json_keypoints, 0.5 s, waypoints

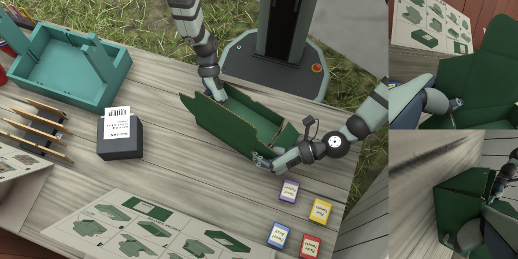R 495 -91 23, 65 -27 -71, 31 95 -8, 5, tips 11 26 103, 19 43 104, 6 43 104, -9 40 53. L 594 90 92, -14 -90 -42, -98 19 -8, 0, tips 14 -34 104, 22 -44 105, 5 -44 105, -8 -37 47. Base. Camera 920 149 1111, -30 -22 -93, -36 93 -10
{"right": {"points": [416.6, -58.5, 107.8, 491.1, -102.9, 23.8, 498.7, -79.2, 21.8], "thumb": [11.4, 25.5, 102.8], "index": [18.7, 43.4, 104.5], "middle": [5.9, 42.8, 103.5], "ring": [-9.2, 39.7, 52.7]}, "left": {"points": [610.5, 198.0, 141.8, 583.8, 92.1, 91.0, 603.4, 88.3, 92.6], "thumb": [14.5, -34.4, 104.0], "index": [21.7, -43.9, 105.1], "middle": [5.0, -43.7, 104.6], "ring": [-8.4, -36.6, 47.0]}, "base": [0.0, 0.0, 0.000]}

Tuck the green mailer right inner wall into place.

{"right": {"points": [426.5, -60.7, 116.8, 492.9, -100.6, 24.7, 499.1, -81.6, 23.1], "thumb": [12.8, 36.5, 99.8], "index": [17.4, 36.3, 101.4], "middle": [4.5, 35.8, 99.4], "ring": [-9.0, 38.2, 50.8]}, "left": {"points": [610.4, 200.9, 138.3, 583.7, 95.2, 87.0, 603.3, 91.5, 88.4], "thumb": [15.4, -61.5, 89.0], "index": [15.2, -27.7, 96.8], "middle": [4.0, -28.2, 95.4], "ring": [-8.4, -36.7, 47.0]}, "base": [0.1, 0.0, 0.000]}
